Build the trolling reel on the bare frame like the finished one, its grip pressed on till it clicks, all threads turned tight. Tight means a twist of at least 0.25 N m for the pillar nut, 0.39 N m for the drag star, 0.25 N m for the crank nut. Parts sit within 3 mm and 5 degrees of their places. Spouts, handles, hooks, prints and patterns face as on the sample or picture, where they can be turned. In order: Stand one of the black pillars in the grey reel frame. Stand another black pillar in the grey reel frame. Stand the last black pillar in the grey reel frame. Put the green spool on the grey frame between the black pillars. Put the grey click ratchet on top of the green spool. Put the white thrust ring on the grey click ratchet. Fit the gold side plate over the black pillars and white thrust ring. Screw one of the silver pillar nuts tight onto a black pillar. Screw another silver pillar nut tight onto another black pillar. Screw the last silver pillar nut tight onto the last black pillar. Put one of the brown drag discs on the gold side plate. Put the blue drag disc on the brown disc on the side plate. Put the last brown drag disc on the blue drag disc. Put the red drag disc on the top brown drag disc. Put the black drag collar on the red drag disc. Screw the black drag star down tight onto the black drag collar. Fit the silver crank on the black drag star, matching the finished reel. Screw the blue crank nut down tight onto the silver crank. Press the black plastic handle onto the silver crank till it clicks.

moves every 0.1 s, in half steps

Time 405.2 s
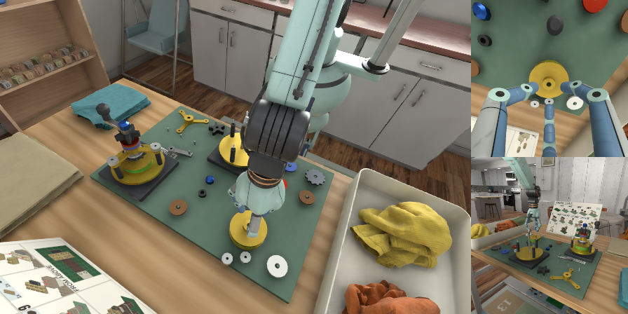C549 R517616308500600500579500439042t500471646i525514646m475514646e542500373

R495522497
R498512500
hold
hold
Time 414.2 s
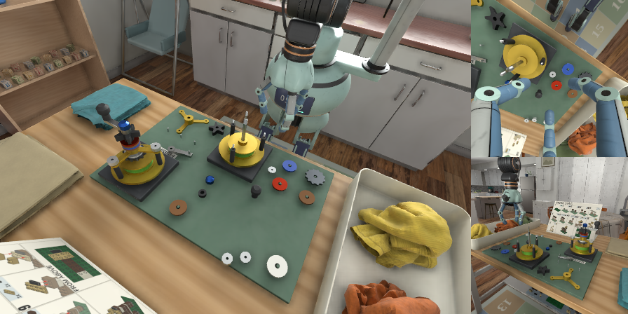C549 R536589362500600500588500452069t500457646i537521647m463521646e556460416

R594544464500480500500
R592544463498480498500
R592546463498482498500
R590552465498482500500
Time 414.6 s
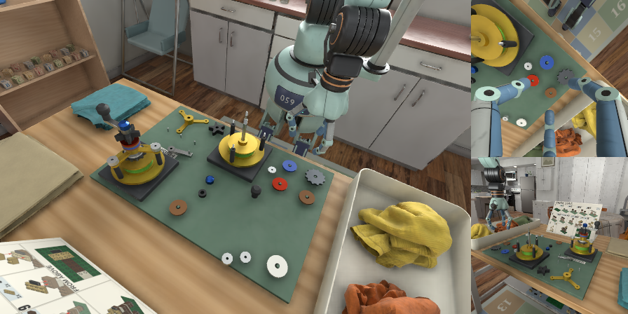C549 R556599354500600500594500465069t500457646i537521647m463521646e560464406

R576568470498484500500
R559582476500488498500
R538590484500492498500
R518586492498496500500
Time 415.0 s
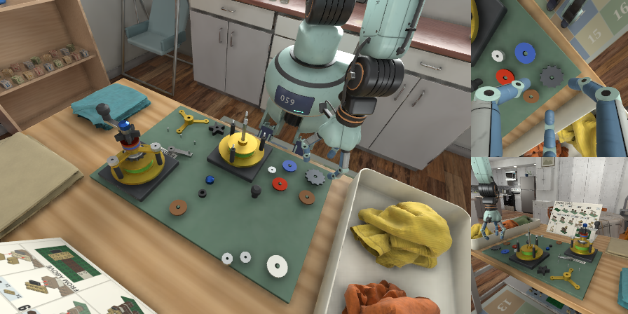C549 R567616350500600501596500473069t500457646i537521647m463521646e565474390

R507566497498498500500
R502540500
R500520500
hold
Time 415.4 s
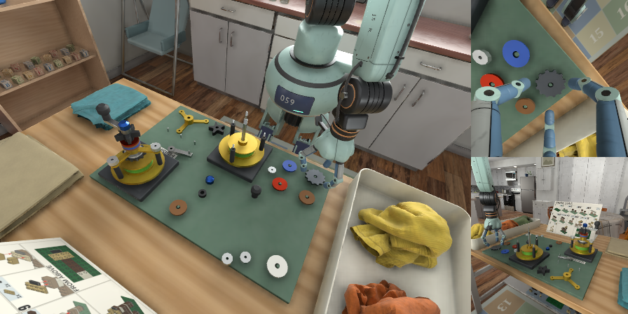C549 R568624350500600500597500474069t500457646i537521647m463521646e565481383

hold
hold
R499506504
R501514506
R501524504
